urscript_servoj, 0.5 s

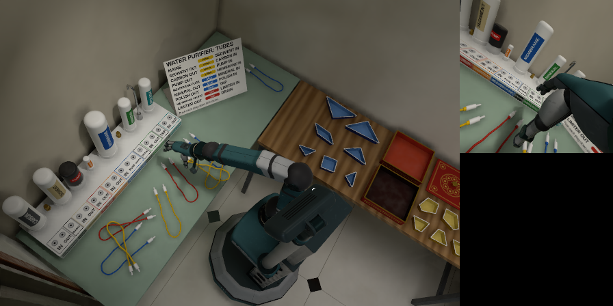R joints -17 -4 124 12 10, 526 163 181, 16 16 -97, 97 15 18, 96, tips 15 -12 123, 21 106 124, 4 106 125. Torso joints 480. Base. Camera -4 588 1580, 25 -39 -89, -71 -70 11
servoj([-0.2949, -0.0707, 2.1604, 0.2123, 0.1743])
rq_move(0)
set_thumb([0.015, -0.012, 0.123])
set_index([0.021, 0.106, 0.124])
set_middle([0.004, 0.106, 0.125])
set_torso([0.480])
set_base([0.000, 0.000, 0.0000])

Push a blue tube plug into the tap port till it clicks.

servoj([-0.2946, -0.0694, 2.1601, 0.2115, 0.1739])
set_base([0.017, -0.002, -0.2555])
